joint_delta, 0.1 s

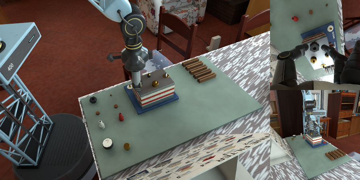R joints 27 39 28 112 -25 35 -75, 665 -41 161, 0 6 -100, -1 100 6, 42, tips 0 -34 176, 30 125 157, 0 32 179, -30 125 157. Torso joints 547. Base. Camera 719 -607 709, -9 68 -73, 100 3 -9

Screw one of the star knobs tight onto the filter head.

R499500498500502500504495t500503500i500500500m500495499r500500500
